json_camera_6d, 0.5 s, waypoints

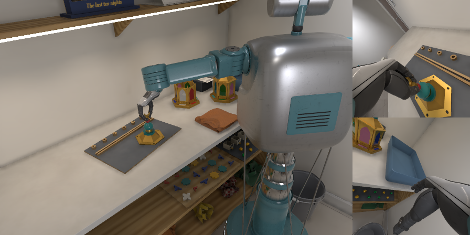R 694 -183 1432, 6 87 50, -8 -49 87, 96, tips 15 -12 123, 21 106 124, 4 106 125. L -143 -3 1237, 7 87 50, 74 -38 56, 8, tips 17 -35 124, 21 -59 125, 4 -57 124. Base. Camera 733, -6 -87 -50
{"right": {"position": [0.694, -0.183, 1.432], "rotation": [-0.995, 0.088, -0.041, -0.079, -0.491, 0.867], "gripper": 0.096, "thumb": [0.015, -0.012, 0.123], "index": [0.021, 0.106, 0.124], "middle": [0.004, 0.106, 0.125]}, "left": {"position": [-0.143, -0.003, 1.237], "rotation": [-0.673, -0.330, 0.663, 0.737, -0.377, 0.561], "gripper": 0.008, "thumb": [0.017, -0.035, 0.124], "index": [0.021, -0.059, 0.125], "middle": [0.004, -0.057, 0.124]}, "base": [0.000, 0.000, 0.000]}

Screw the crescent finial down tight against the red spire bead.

{"right": {"position": [0.694, -0.183, 1.432], "rotation": [-0.995, 0.088, -0.041, -0.079, -0.491, 0.867], "gripper": 0.096, "thumb": [0.015, -0.012, 0.123], "index": [0.021, 0.106, 0.124], "middle": [0.004, 0.106, 0.125]}, "left": {"position": [-0.141, -0.002, 1.238], "rotation": [0.306, -0.481, 0.821, 0.950, 0.102, -0.294], "gripper": 0.000, "thumb": [0.017, -0.050, 0.119], "index": [0.020, -0.046, 0.120], "middle": [0.004, -0.053, 0.123]}, "base": [0.000, 0.000, 0.000]}
